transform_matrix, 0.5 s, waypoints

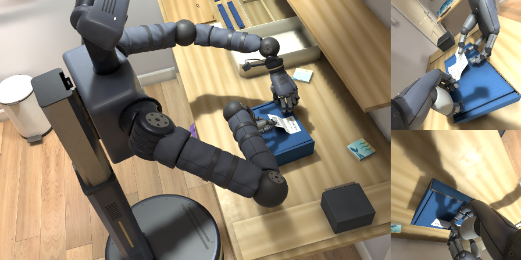R 497 -145 901, 94 -7 -34, -29 39 -87, 9, tips 12 42 123, 21 50 123, 4 81 125, -12 81 122, -27 83 109. L 585 -62 868, 0 -1 -100, 6 100 -1, 34, tips 15 -22 124, 21 -71 125, 4 -72 125, -13 -71 122, -27 -74 109. Base. Camera -60 -964 2030, 21 63 -75, 88 -45 -13
right matrix: -0.196 -0.290 0.937 0.497 -0.918 0.391 -0.071 -0.145 -0.345 -0.874 -0.343 0.901; gripper: 0.009; thumb: 0.012 0.042 0.123; index: 0.021 0.050 0.123; middle: 0.004 0.081 0.125; ring: -0.012 0.081 0.122; little: -0.027 0.083 0.109
left matrix: -0.998 0.061 0.004 0.585 0.061 0.998 -0.013 -0.062 -0.004 -0.013 -1.000 0.868; gripper: 0.034; thumb: 0.015 -0.022 0.124; index: 0.021 -0.071 0.125; middle: 0.004 -0.072 0.125; ring: -0.013 -0.071 0.122; little: -0.027 -0.074 0.109
base: 0.000 0.000 0.000

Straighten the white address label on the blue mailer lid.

right matrix: -0.197 -0.290 0.937 0.497 -0.918 0.391 -0.072 -0.145 -0.345 -0.874 -0.343 0.910; gripper: 0.000; thumb: 0.013 0.046 0.121; index: 0.020 0.045 0.121; middle: 0.004 0.080 0.125; ring: -0.012 0.082 0.122; little: -0.027 0.084 0.110
left matrix: -0.998 0.062 0.002 0.585 0.062 0.998 -0.017 -0.062 -0.003 -0.016 -1.000 0.864; gripper: 0.033; thumb: 0.014 -0.023 0.124
